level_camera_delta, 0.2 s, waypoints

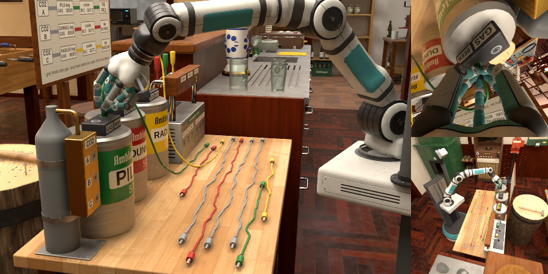R -240 238 1144, -58 79 23, -73 -62 28, 9, tips 0 -11 145, 12 -4 146, 10 10 147, -8 10 147, -10 -3 147. Base. Camera 547, 0 27 96, 100 0 0

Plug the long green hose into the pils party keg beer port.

R499497500500500501508t500519487i472509478m479474475r520473475l531509475 B500500500
